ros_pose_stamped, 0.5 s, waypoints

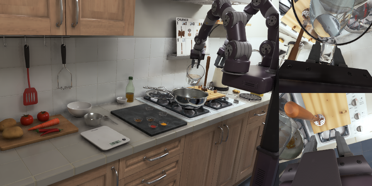R 426 -238 312, 34 -4 -94, -13 -99 0, 50. L 510 -70 298, 33 -34 -88, 72 69 1, 26. Base. Camera -593 1382 603, 73 -62 -29, -64 -77 6
right_pose: {position: {x: 0.4257, y: -0.2375, z: 0.3117}, orientation: {x: 0.982, y: -0.064, z: 0.176, w: 0.011}}
right_gripper: {position: 0.0503}
left_pose: {position: {x: 0.5100, y: -0.0700, z: 0.2978}, orientation: {x: 0.383, y: 0.891, z: -0.092, w: 0.225}}
left_gripper: {position: 0.0263}
base: {forward: 0.0000, left: 0.0000, turn_left: 0.000}

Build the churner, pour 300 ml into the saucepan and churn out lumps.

right_pose: {position: {x: 0.4255, y: -0.2376, z: 0.3118}, orientation: {x: 0.982, y: -0.064, z: 0.176, w: 0.011}}
left_pose: {position: {x: 0.5089, y: -0.0688, z: 0.2991}, orientation: {x: 0.383, y: 0.890, z: -0.094, w: 0.228}}
left_gripper: {position: 0.0000}
base: {forward: 0.0000, left: -0.0002, turn_left: 0.000}
